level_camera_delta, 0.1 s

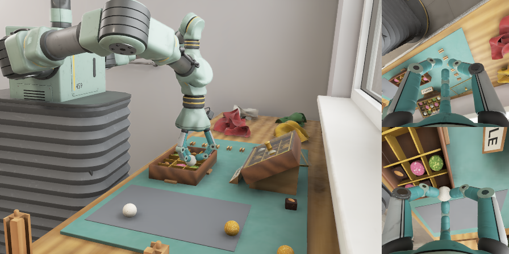R 13 306 932, 0 100 0, 45 0 -89, 23, tips 0 -22 133, 16 8 133, -16 9 133. L 4 155 1383, 0 100 -1, 31 0 95, 15, tips 0 15 147, 14 -8 147, -13 -8 147. Base. Camera 384, 1 22 97, 100 -4 0

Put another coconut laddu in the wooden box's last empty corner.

R499505511500500500485t500502499i497498498m503498498 L500500500500500500501t500501500i499501500m501501500 B500500500
